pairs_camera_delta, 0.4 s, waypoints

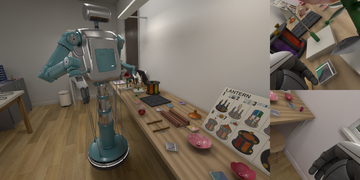R -275 56 683, 3 95 31, 58 24 -78, 30, tips 15 25 124, 21 69 125, 4 70 126. L 3 -87 1689, 2 95 31, -51 -25 82, 22, tips 15 -21 124, 15 -73 125, 6 -43 74. Base. Camera 499, -3 -95 -31

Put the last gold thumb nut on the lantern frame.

R: position x=+0 y=+0 z=+0 grip=+1 thumb thumb_x=+0 thumb_y=+0 thumb_z=+0 index index_x=+0 index_y=+0 index_z=+0 middle middle_x=+0 middle_y=+0 middle_z=+0 | L: position x=+0 y=+41 z=+13 rotation rx=+0.1 ry=-1.0 rz=-0.3 thumb thumb_x=+0 thumb_y=+0 thumb_z=+0 index index_x=+0 index_y=+0 index_z=+0 middle middle_x=+0 middle_y=+0 middle_z=+0 | base forward=+0 left=+0 turn_left=+0.0
